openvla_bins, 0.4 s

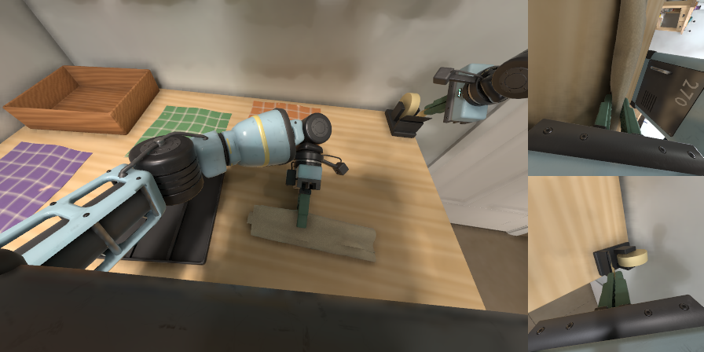R 450 -179 503, 8 -4 100, 11 -99 -5, 2. L 84 102 424, -12 99 -7, -8 -8 -99, 15. Base. Head 5 55. Camera 432, 0 -57 -82

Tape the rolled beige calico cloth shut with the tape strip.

129 120 127 128 128 128 0 128 128 128 128 128 128 33 128 128 128 128 128
